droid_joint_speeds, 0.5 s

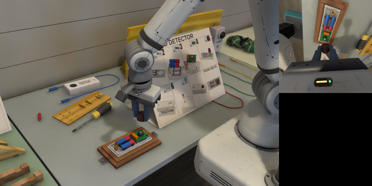R joints -48 19 128 -16 40 -47, 341 255 113, 7 -20 -98, 95 32 0, 27. Torso joints 502. Base. Camera -181 774 631, 62 -60 -51, -66 -74 6

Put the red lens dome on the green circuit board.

[-0.01, 0.15, 0.03, -0.07, -0.16, 0.09, 0.81, 0.000, 0.000, 0.000, 0.000]
